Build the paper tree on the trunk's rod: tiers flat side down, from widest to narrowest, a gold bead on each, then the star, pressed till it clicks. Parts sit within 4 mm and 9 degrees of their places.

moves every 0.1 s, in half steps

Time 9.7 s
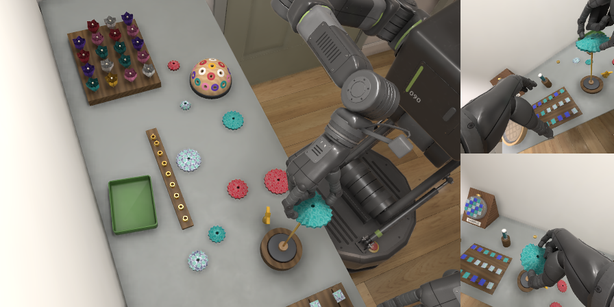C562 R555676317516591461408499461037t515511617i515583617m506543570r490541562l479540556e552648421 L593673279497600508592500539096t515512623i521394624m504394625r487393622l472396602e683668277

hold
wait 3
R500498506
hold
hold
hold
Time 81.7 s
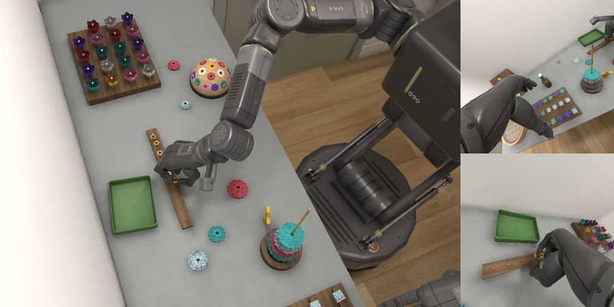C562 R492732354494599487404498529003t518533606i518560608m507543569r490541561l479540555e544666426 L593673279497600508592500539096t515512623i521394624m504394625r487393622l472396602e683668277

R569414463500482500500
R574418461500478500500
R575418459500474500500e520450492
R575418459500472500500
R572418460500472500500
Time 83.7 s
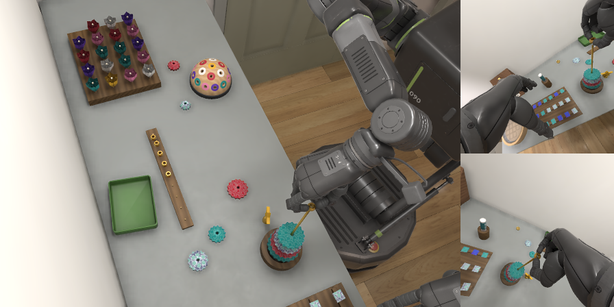C562 R555678318501599486402498479003t517533606i518559607m507543569r490541561l479540555e567637409 L593673279497600508592500539096t515512623i521394624m504394625r487393622l472396602e683667277

hold
hold
R503506503
R503516503
R501524503
R499526504496500499500
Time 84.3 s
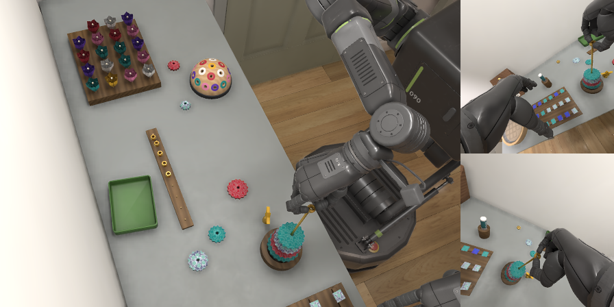C562 R555680318501599486402498478003t517533606i518559607m507543569r490541561l479540555e566637409 L593673279497600508592500539096t515512623i521394624m504394625r487393622l472396602e683667277

R499538504484500496500e479510518
R500550506474498495500
R500560506467498492500
R500568506469500493500
R500584504479500494500
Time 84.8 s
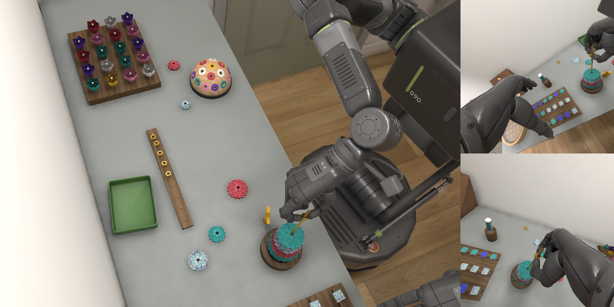C562 R555693317505594467402498478003t517533606i518559607m507543569r490541561l479540555e558642416 L593673279497600508592500539096t515512623i521394624m504394625r487393622l472396602e683667277

R503598503
R503596503
R503582503
R501556503
R500536504
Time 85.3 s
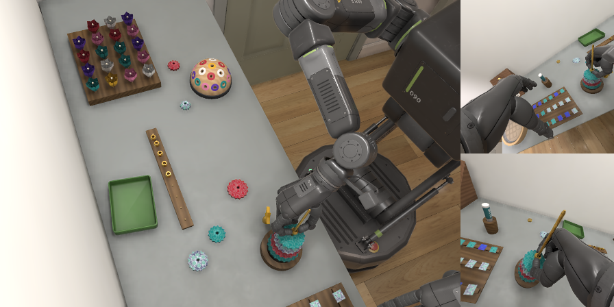C562 R555714317506593463402498478003t517533606i518559607m507543569r490541561l479540555e554652414 L593673279497600508592500539096t515512623i521394624m504394625r487393622l472396602e683667277

R501516503
hold
hold
hold
R499496504i500499500
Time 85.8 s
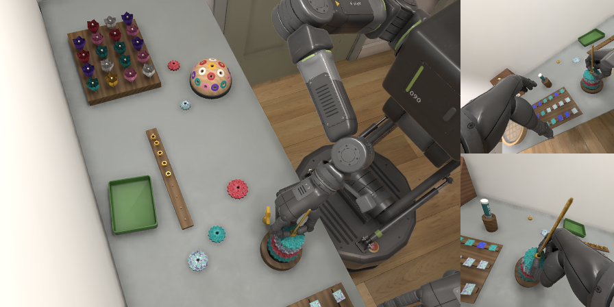C562 R555716317506593463402498478003t517533606i518559607m507543569r490541561l479540555e553653414 L593673279497600508592500539096t515512623i521394624m504394625r487393622l472396602e683667277

R498492506t500500499i500499500
R495488519t500499500i500501500
R493484538t500498500i500502499
R485480563t500497500i500503499
R479478582t500493501i499508500m500500503r500500502l500500502e478482577
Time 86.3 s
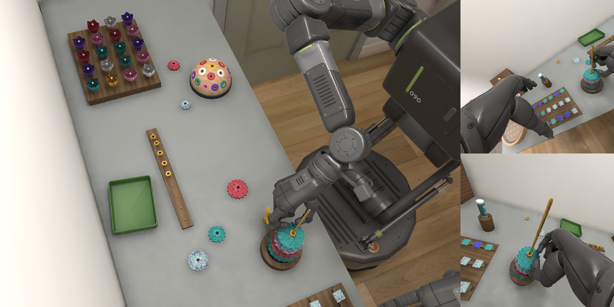C562 R554714323506593463402498478006t517531606i518561607m507543569r490541561l479540555e551651420 L593673279497600508592500539096t515512623i521394624m504394625r487393622l472396602e683667277

R468494593498494499500t499488500i498513500m500500504e473490597
R459514594496488499500t498486503i497516503m500500504
R451540588495482496500t498491501m500500503r500500502l500500502
R445556580495480496500t499494502r500500502
R444566571495480496500i500502500
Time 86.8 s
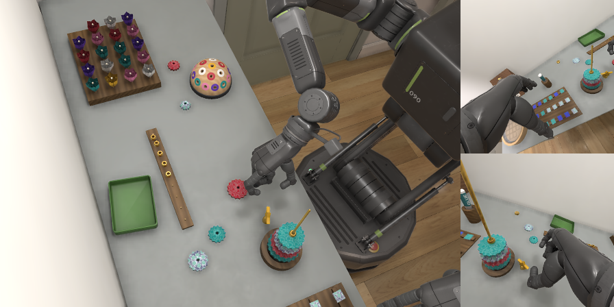C562 R545717342511592461405498470029t515517608i516579610m507543573r490541564l478540558e544655445 L593673279497600508592500539096t515512623i521394624m504394625r487393622l472396602e683667277

R445570567496484499500r500499501l501499501
R450572554t500499500r500499501
R456572539e492544533
R465562519500500500500e493534512
R476544506e496520500
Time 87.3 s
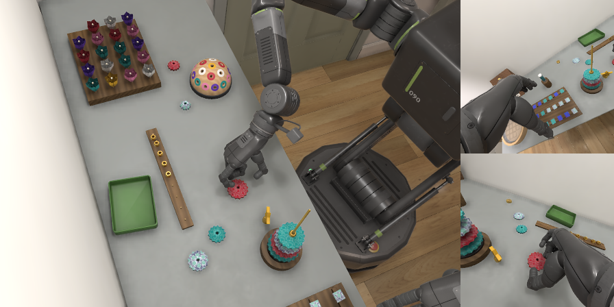C562 R533735355515591461408499462032t515514609i516580609m507543574r490540566l479539559e541667458 L593673279497600508592500539096t515512623i521394624m504394625r487393622l472396602e683667277

R489522502
hold
hold
hold
R500498500
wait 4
R502496501
hold
hold
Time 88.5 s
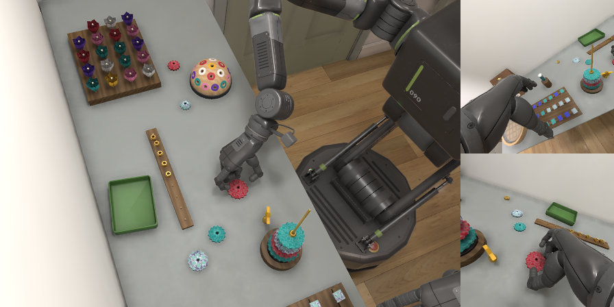C562 R530739355515591461408499462032t516514609i516580609m507543574r490540566l479539559e541668458 L593673279497600508592500539096t515512623i521394624m504394625r487393622l472396602e683667277

R500512500
R498524499
R498534499
R499528502
R501518503
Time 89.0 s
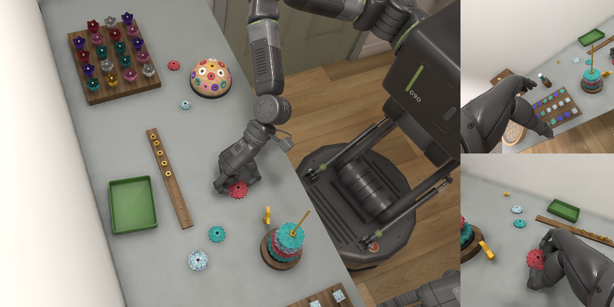C562 R530745354515591461408499462032t516514609i516580609m507543574r490540566l479539559e540672456 L593673279497600508592500539096t515512623i521394624m504394625r487393622l472396602e683667277

hold
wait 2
Rt500501500i500499500
Rt500502500i500497500m500500499r500500499l500500499
Rt500502498i500498498m500500501r500500501l500500501
Rt500501500i500499500m500501500r500500501l500500501
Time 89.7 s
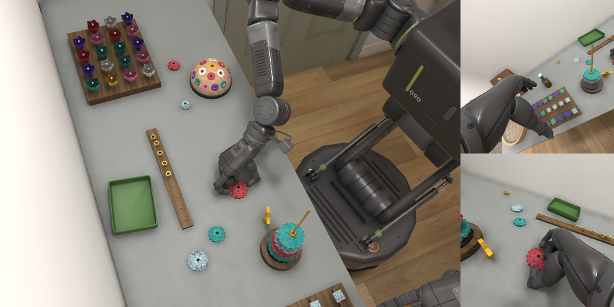C562 R530746355515591461408499462030t516515608i516578609m507543574r490540565l479539559e540673456 L593673279497600508592500539096t515512623i521394624m504394625r487393622l472396602e683667277

Rt500501500m500500498r500500499l500500499
Rt500501500i500499500r500500497l501500497
Rm500500497
Rm500500497r500500497l501501498
Rr500501498
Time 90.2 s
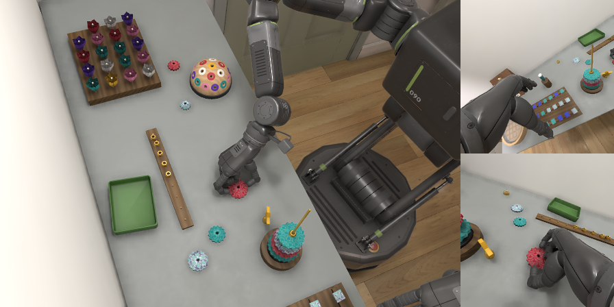C562 R530746355515591461408499462028t516517608i516577608m507544571r490540563l479539557e540673456 L593673279497600508592500539096t515512623i521394624m504394625r487393622l472396602e683667277

Rl500501499
hold
R500494500
R500478500t500502499i500498499
R503454499
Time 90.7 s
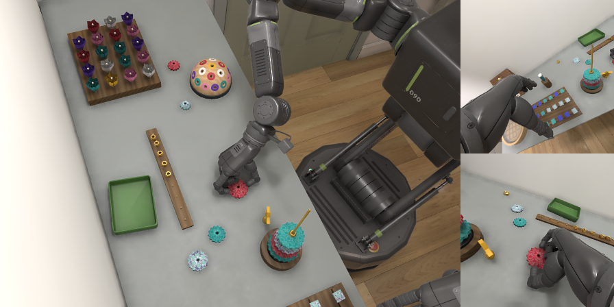C562 R530745354515591461408499462028t516517608i516577608m507543569r490541562l479540556e540672456 L593673279497600508592500539096t515512623i521394624m504394625r487393622l472396602e683667277

R508424495t501503499i501497499
R514402486e511440500
R522390474e514432484 Le498500499
R530388464m500500501r500500501l500499501e516434474
R537388458m500500502e518436468
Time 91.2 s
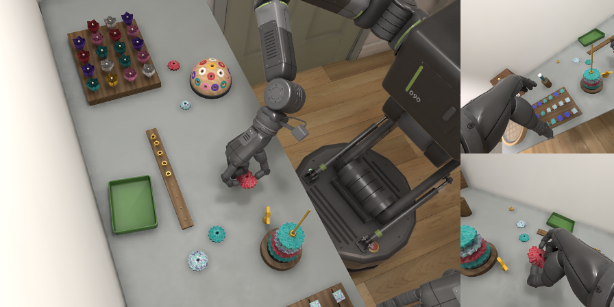C562 R534723350515591460408499462024t516519607i517574607m507543569r490541562l479540556e543659455 L593673279497600508592500539096t515512623i521394624m504394625r487393622l472396602e683667277

R537388458r500500502e521438467
R537386458m500500502l501500501e524440464
R537388458e526442463
R535390457r500500501
R536386456i499500500m500500501l500500501
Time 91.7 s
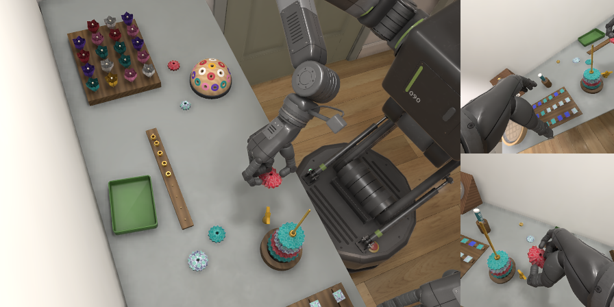C562 R542696339515591461408499462024t517520607i517574607m507543572r490541564l479539558e549644446 L593673279497600508592500539096t515512623i521394624m504394625r487393622l472396602e683667277

R538394454
R541404447
R544430431t499500500
R544456420e535478417
R536486430e528490429
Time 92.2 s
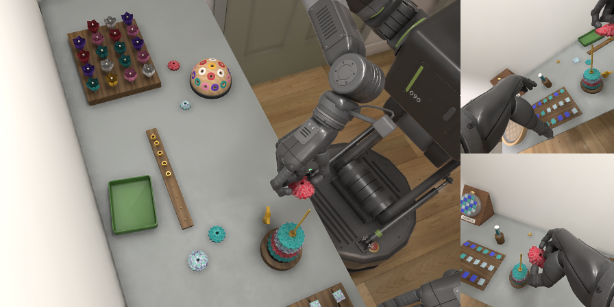C562 R552676324515591461408499462024t516519607i516575608m507543573r490541564l479539558e556636431 L593673279497600508592500539096t515512623i521394624m504394625r487393622l472396602e683667277

R525498450e520498446
R511504476e507504475
Rr500500501e504500489
R501498503
R501498503
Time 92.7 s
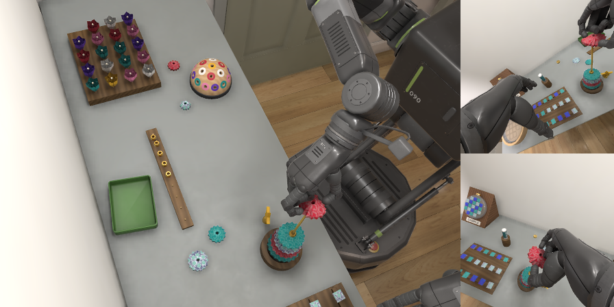C562 R556677316515591461408499462025t516519607i516575608m507543573r490541565l479539558e559635424 L593673279497600508592500539096t515512623i521394624m504394625r487393622l472396602e683667277

Rt501500500
hold
hold
hold
hold
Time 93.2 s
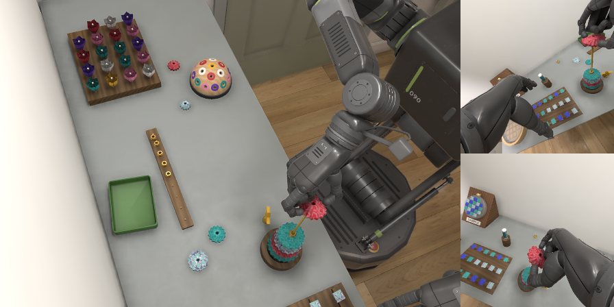C562 R556677316515591461408499462025t517519607i516575608m507543573r490541565l479539558e559635424 L593673279497600508592500539096t515512623i521394624m504394625r487393622l472396602e683667277

hold
hold
R500496504
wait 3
R501506503
R501514503
R501522503
R499522502
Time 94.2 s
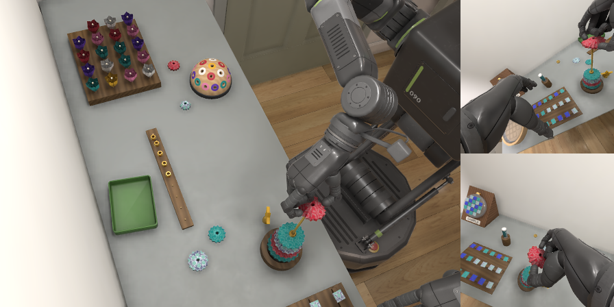C562 R556679316515591461408499462025t517519607i516575608m507543573r490541565l479539558e559636424 L593673279497600508592500539096t515512623i521394624m504394625r487393622l472396602e683667277

R499528502
R501536503
R501558503
R500576504
R500594504
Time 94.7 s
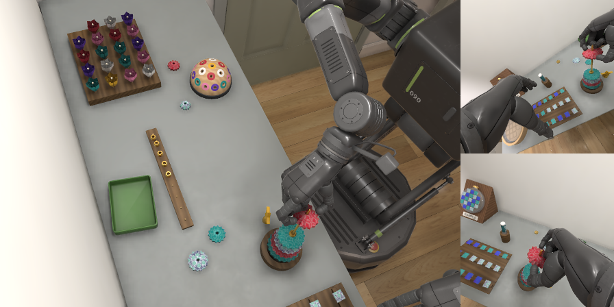C562 R556689316515591461408499462025t517519607i516575608m507543573r490541565l479539558e556640423 L593673279497600508592500539096t515512623i521394624m504394625r487393622l472396602e683667277

R501598503
R501592503e487534483
R501576503e490528486
R501552503
R501534503
